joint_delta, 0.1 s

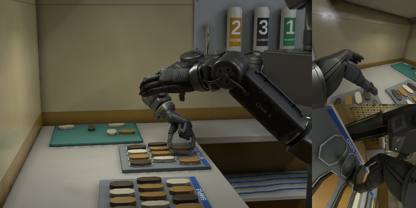R joints 98 83 -114 116 134 -69 -139, 355 -252 845, 31 46 -83, -83 56 0, 40, tips 13 4 105, 13 76 105, 5 37 53, -9 35 47, -18 35 43. L joints 60 25 -31 96 78 -62 33, 575 9 1078, -9 -78 -62, -87 36 -33, 81, tips 13 10 103, 18 -89 104, 3 -89 105, -11 -90 102, -24 -88 86. Torso joints 621. Base. Camera 1124 960 1256, -48 -86 -19, -87 49 0

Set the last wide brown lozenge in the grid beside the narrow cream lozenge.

R481430489478510480423485t500512500i500490500m500500500r500500500l500500500 L496501500502500502498500 T503 B500500500
